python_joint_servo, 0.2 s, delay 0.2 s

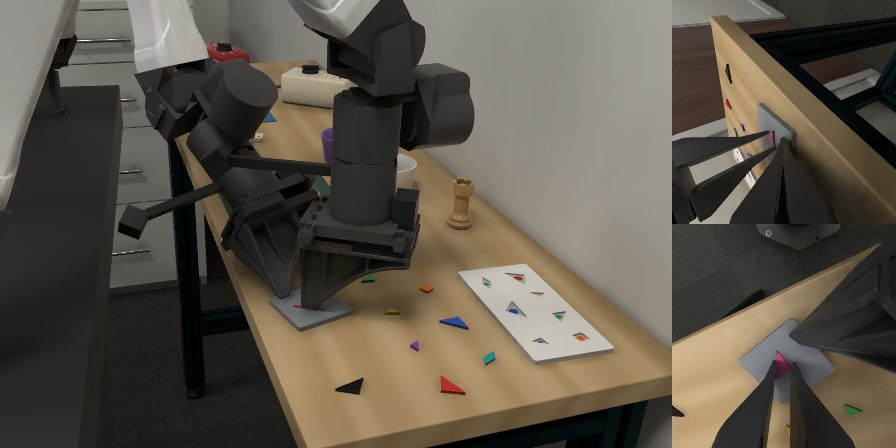R joints 17 26 110 45 90 42, 352 -180 818, -1 -1 -100, 43 90 -1, 13. L joints 54 40 122 -38 88 86, 326 -155 813, 46 -70 -55, -26 49 -84, 0. Camera 229 -778 1185, 21 88 -43, 97 -22 3
right.servo_j([0.298, 0.459, 1.917, 0.781, 1.575, 0.741])
right.gripper.move(0.013)
left.servo_j([0.947, 0.698, 2.124, -0.671, 1.532, 1.496])
left.gripper.move(0.000)

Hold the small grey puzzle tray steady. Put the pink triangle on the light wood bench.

right.servo_j([0.298, 0.416, 1.873, 0.857, 1.575, 0.741])
right.gripper.move(0.012)
